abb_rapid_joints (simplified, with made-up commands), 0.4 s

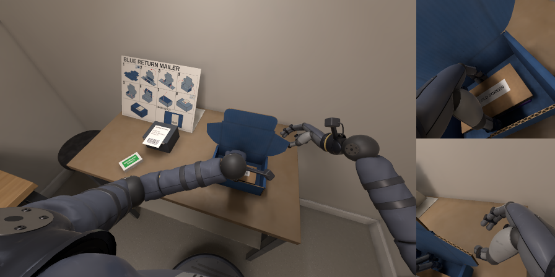R joints 34 37 -31 96 62 -52 43, 606 -131 136, 0 71 -71, 100 0 0, 39, tips 15 20 124, 23 74 125, 7 74 125, -10 40 66, -21 39 59. L joints 33 17 -61 107 3 -90 62, 489 14 23, 2 0 -100, -100 0 -2, 85, tips 15 3 124, 24 -97 126, 6 -96 125, -10 -41 63, -22 -40 57. Torso joints 725. Base. Head 17 49. Camera 125 23 614, 63 20 -75, 30 -96 0
T_ROB_R: MoveAbsJ [33.6,37.2,-31.4,96.2,62.4,-52.4,42.7], v10, fine, tool0;
T_ROB_R: g_MoveTo 39.5;
T_ROB_R: Set_thumb [15.1,19.7,124.0];
T_ROB_R: Set_index [23.4,74.3,125.4];
T_ROB_R: Set_middle [6.5,73.9,125.2];
T_ROB_R: Set_ring [-9.8,39.9,66.2];
T_ROB_R: Set_little [-21.4,38.9,59.3];
T_ROB_L: MoveAbsJ [32.8,16.7,-60.7,107.3,3.2,-89.9,62.0], v10, fine, tool0;
T_ROB_L: g_MoveTo 84.7;
T_ROB_L: Set_thumb [14.5,3.3,124.0];
T_ROB_L: Set_index [23.6,-96.5,125.5];
T_ROB_L: Set_middle [6.0,-96.3,125.3];
T_ROB_L: Set_ring [-9.9,-41.3,62.6];
T_ROB_L: Set_little [-21.8,-39.9,56.6];
Set_torso [724.9];
Set_base [0.0,0.0,0.0];
Set_head [17.2,48.8];

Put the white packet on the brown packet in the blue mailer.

T_ROB_R: g_MoveTo 39.3;
T_ROB_R: Set_thumb [14.5,19.6,123.8];
T_ROB_R: Set_middle [6.5,74.0,125.6];
T_ROB_R: Set_ring [-9.9,39.9,66.0];
T_ROB_R: Set_little [-20.8,39.0,58.6];
T_ROB_L: MoveAbsJ [33.1,16.6,-60.5,107.7,3.4,-90.5,61.8], v10, fine, tool0;
T_ROB_L: g_MoveTo 85.0;
T_ROB_L: Set_thumb [14.6,2.5,124.1];
T_ROB_L: Set_index [23.6,-96.9,125.5];
T_ROB_L: Set_middle [6.0,-96.9,125.2];
T_ROB_L: Set_ring [-9.9,-40.1,65.3];
T_ROB_L: Set_little [-21.6,-39.6,58.4];
